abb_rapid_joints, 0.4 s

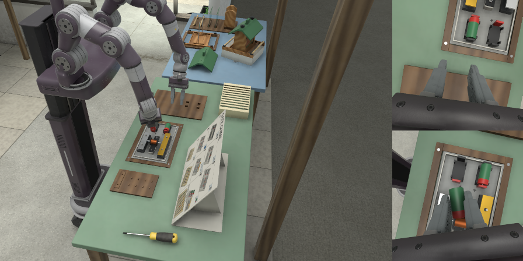R joints 4 17 81 66 53 36 14, 348 -106 102, -8 47 -88, 93 36 10, 25. L joints -3 31 59 71 -123 -31 -139, 427 78 113, 1 -42 -91, -100 -1 0, 38. Torso joints 882. Base. Camera 701 -1195 1074, -10 74 -66, 98 17 5
T_ROB_R: MoveAbsJ [4.2,17.3,81.0,66.0,53.0,35.6,14.1], vmax, fine, tool0;
T_ROB_R: g_MoveTo 24.8;
T_ROB_L: MoveAbsJ [-2.5,30.7,58.6,71.0,-123.4,-30.5,-139.1], vmax, fine, tool0;
T_ROB_L: g_MoveTo 37.5;
Set_torso [882.4];
Set_base [0.0,0.0,0.0];

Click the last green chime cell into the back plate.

T_ROB_R: MoveAbsJ [-7.0,20.2,83.6,67.1,82.4,32.6,17.4], vmax, fine, tool0;
T_ROB_R: g_MoveTo 16.3;
T_ROB_L: MoveAbsJ [-2.5,30.5,58.4,71.3,-123.7,-30.6,-138.8], vmax, fine, tool0;
Set_torso [880.1];
Set_base [0.0,0.1,0.0];
